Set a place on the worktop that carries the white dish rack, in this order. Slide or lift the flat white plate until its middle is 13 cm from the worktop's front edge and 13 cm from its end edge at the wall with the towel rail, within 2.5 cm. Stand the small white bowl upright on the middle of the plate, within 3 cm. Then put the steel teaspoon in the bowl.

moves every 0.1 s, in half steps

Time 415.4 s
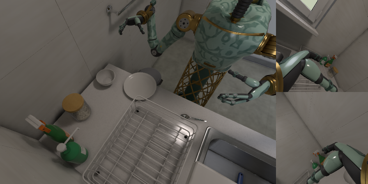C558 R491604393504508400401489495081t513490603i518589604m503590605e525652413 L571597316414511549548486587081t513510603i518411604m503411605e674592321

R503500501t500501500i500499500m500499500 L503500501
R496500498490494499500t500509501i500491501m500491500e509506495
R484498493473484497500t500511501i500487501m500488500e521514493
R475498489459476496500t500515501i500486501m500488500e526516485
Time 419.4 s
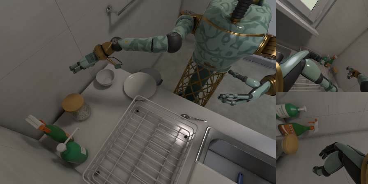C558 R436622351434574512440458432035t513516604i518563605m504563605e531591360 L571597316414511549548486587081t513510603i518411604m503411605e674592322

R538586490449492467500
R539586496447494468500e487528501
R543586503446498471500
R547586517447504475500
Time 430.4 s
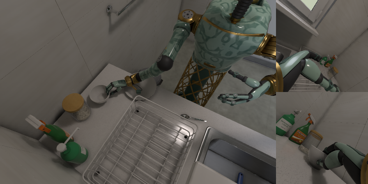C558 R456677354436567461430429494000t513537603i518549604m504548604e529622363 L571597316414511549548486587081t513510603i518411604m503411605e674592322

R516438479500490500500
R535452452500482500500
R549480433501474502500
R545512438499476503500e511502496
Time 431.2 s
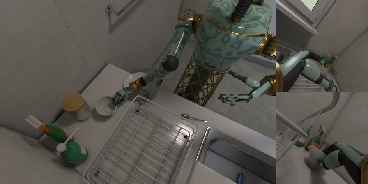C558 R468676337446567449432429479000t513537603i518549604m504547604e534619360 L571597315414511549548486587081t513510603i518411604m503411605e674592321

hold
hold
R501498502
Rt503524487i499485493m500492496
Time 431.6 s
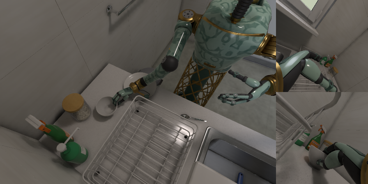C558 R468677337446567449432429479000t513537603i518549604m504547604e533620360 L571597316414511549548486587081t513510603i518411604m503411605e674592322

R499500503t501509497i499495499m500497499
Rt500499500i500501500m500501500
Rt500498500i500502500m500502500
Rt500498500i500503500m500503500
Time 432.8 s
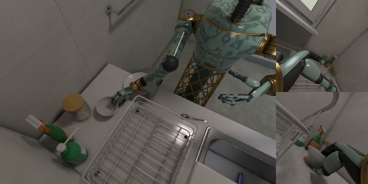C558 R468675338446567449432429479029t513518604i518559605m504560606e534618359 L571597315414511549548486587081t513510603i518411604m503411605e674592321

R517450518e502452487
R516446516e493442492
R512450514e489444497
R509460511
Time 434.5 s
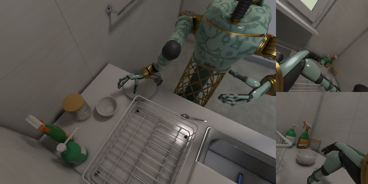C558 R483664354454569444413452511080t513493604i518585605m504586605e531599358 L571597315414511549548486587081t513510603i518411604m503411605e674593322

R529510539479518475500
R530510540481518474500
R532512539479520475500
R531514538479520475500e486504508
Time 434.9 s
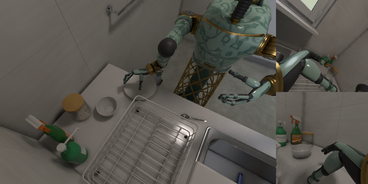C558 R490666363459568440409472531080t513493604i518585606m504586605e527598361 L571597315414511549548486587081t513510603i518411604m503411605e674593322

R526520534482516476500
R519528526484514479500
R508538514490510487500
R500540500
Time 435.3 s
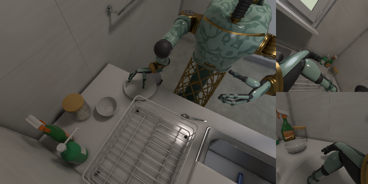C558 R495672367462567436410490543080t513493604i518585606m504586605e523602363 L571597316414511549548486587081t513510603i518411604m503411605e674592321

R499526498499500498500
hold
hold
hold
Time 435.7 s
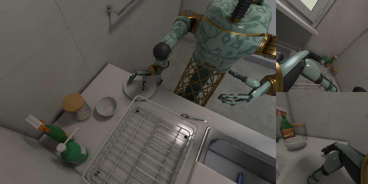C558 R494676367462567436410491543080t513493604i518585606m504586605e523605363 L571597315414511549548486587081t513510603i518411604m503411605e674592321

R497516502
R492530502
R492530502
R493524504
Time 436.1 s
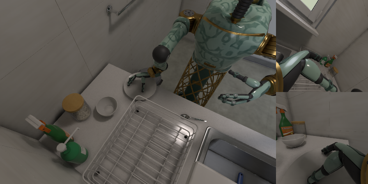C558 R493681367462567436410491543080t514492604i518585606m504586605e523609363 L571597315414511549548486587081t513510603i518411604m503411605e674592321

R487514505
R477508504
R461506504t496502501m498502500
R447506505t496502500i500501500m498502500
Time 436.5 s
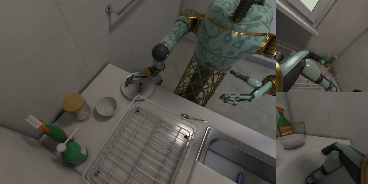C558 R488681367462567436410490543081t516491604i518585606m505583605e521610365 L572597315414511549548486587081t513510603i518411604m503411605e674592321

R436506509t497508502i500497501m498500500
R433506511t497514503i499493502m498498501
R433506511
R433506511t497510502
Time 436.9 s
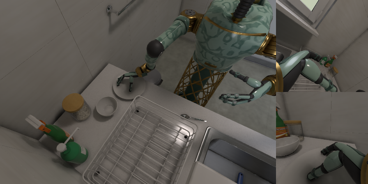C558 R476681368462566435410490543070t517498606i517580607m506580606e515608369 L571597315414511549548486587081t513510603i518411604m503411605e673592321

R433506511t496504501i500500499m498503500
R433506511t496499500i500502500
R439506510t496497499i500504499m498504500e489504513
R448506509t495495499m498504500
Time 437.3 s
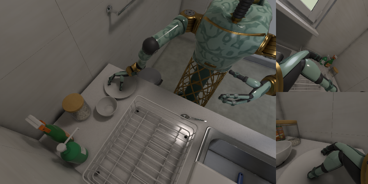C558 R461681370462566435410490542068t517500606i517581606m506579605e511608374 L571597315414511549548486587081t513510603i518411604m503411605e673592321

R456506507i500503499
R460506507t496496499
R465506506
R472504507
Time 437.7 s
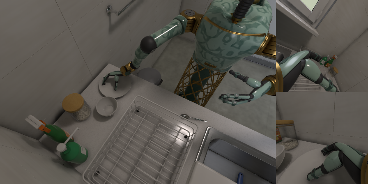C558 R453681371462567436410490543071t516497606i517584606m505579606e509609377 L571597315414511549548486587081t513510603i518411604m503411605e674592321

R485494506t496497499i500501500m498507500
R498480504
R510458501
R519446501t499498500i500501500
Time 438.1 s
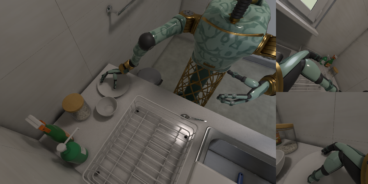C558 R452677371463567436410491543078t513495605i517585606m504585606e509603377 L570597315414511550548486587081t513510603i518411604m503411605e674592321

R514462501
hold
R503498501
hold
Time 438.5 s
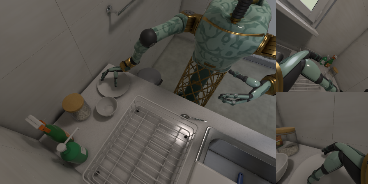C558 R454672371462567436410491543080t512493604i517586605m504585606e509599376 L571597316414511549548486587081t513510603i518411604m503411605e674592322

hold
hold
hold
R510496490507494508500t500508500i500493500m500492500
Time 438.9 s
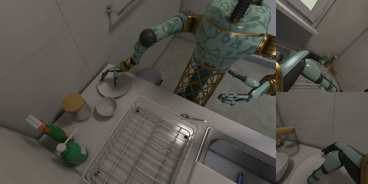C558 R454672371462567436410490542079t512493604i517586605m503585606e509599376 L571597316414511549548486587081t513510603i518411604m503411605e674592322

R518492476513488515500t500511500i500490500m500489500
R524490466516486521500t500510500i500490500m500489500
R525488463518484524500t500508499i500491499m500489499
R527488462519482526500t500510500i500490500m500488500e539518459
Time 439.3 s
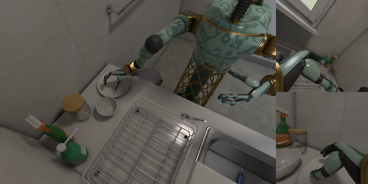C558 R459670363458569440409470529054t513506605i517573605m504571605e515601369 L571597315414511549548486587081t513510603i518411604m503411605e674592321

R527488462518480524500t500511500i500489500m500490500
R525488463518480524500t500504500i501495500m500495500
R526488465518482524500t500503500i501496500m500497500
R526488465520482523500t500499500i500499500m500499500
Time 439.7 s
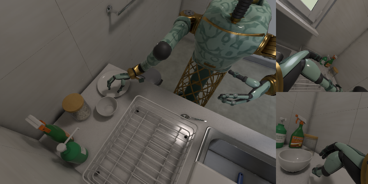C558 R465667355454569444414451510039t513513605i518565605m504564605e523604363 L571597316414511549548486587081t513510603i518411604m503411605e674592321

R525488463520482523500t500507499i500494499m500497499
R525490463518482524500t500503500i500499500m500499500
R525490463518482524500t501508499i500494499m500497499
R522490467517482522500t500499500i500502500m500501500
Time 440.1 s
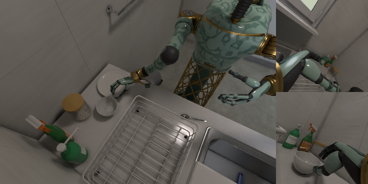C558 R470665346448568448424435491030t513518604i518560605m504562605e531606358 L571597315414511549548486587081t513510603i518411604m503411605e674592321

R521492472515484519500
R516494479511488515500e513502495
R510494485509492511500e503496498
R506498494e500498500
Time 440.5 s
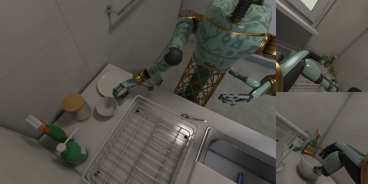C558 R473663341446567449433429479035t513516604i518563605m504563605e534606357 L571597315414511549548486587081t513510603i518411604m503411605e674592321

Re500502500
R499500503
hold
R498502501t500504500i500497500m500497500
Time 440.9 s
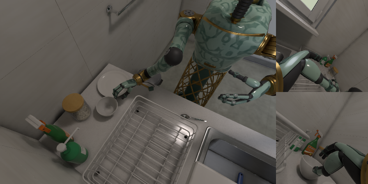C558 R473663341446567449432429479035t513516604i518563605m504563605e535606357 L571597315414511549548486587081t513510603i518411604m503411605e674592321

R492518498t500505500m500499500
R484536493t501517496i500490498m500495499
R482542489t500502500i500499500m500500501
R485542490t501513497i500492498m500495499
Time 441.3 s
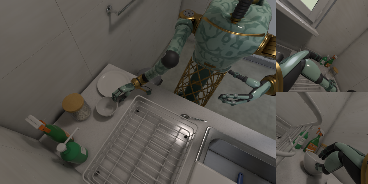C558 R470671339446567449432429479021t513525603i518557604m504560605e532612358 L571597315414511549548486587081t513510603i518411604m503411605e674592321

R488538491t500493502i500503501m500499501
R489532493t500494501i500502501m500499500
R495520496
hold
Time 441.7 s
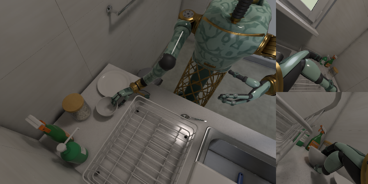C558 R468677337446567449432429479025t513521604i518559605m504559605e530618361 L571597315414511549548486587081t513510603i518411604m503411605e674592321

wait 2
Rt500504500i500496500m500496500
Ri500495500
Rt500504500i500495500m500496500
Rt500504500i500495500m500495500
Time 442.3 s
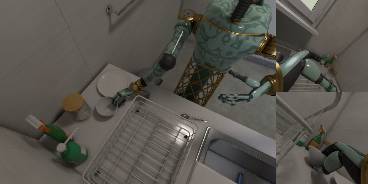C558 R468677337446567449432429479019t513523604i518555605m504555605e530618361 L571597315414511549548486587081t513510603i518411604m503411605e674592321

Ri500495500
Rt500503500i500495500m500495500
Rt500503500i500495500m500495500
R499500503t500504500i500499500m500495500
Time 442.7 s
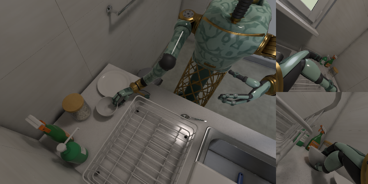C558 R468677337446567449432429479011t513526604i518550606m504550605e530618361 L571597315414511549548486587081t513510603i518411604m503411605e674592321

Rm500495500
Rt500504500i500501500m500495500
Rt499504500m500495500
Rm500500499
Rt500505498i499494498m500497498
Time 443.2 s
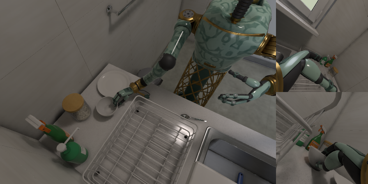C558 R468677337446567449432429479005t513530605i518550606m504545606e530618361 L571597315414511549548486587081t513510603i518411604m503411605e674592321

Rt502519492i499485494m500492496
Rt505530483i499478489m501487493
Rt505533480i499478489m501487493
hold
